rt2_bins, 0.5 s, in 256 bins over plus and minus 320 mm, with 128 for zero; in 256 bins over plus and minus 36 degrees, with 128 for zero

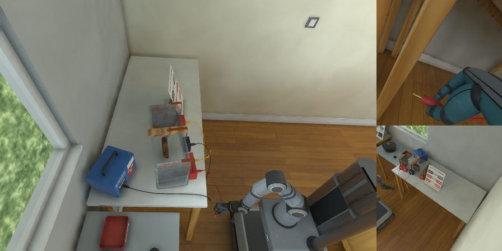R 433 -56 509, 15 10 -98, 84 -54 7, 2, tips 13 30 104, 13 50 105, 5 38 52. Base. Camera 714 421 1906, -6 -65 -76, -100 1 7

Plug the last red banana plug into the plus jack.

0 126 129 147 151 117 60 255 128 128 128 128 128 128 128 128 128 128 128 128
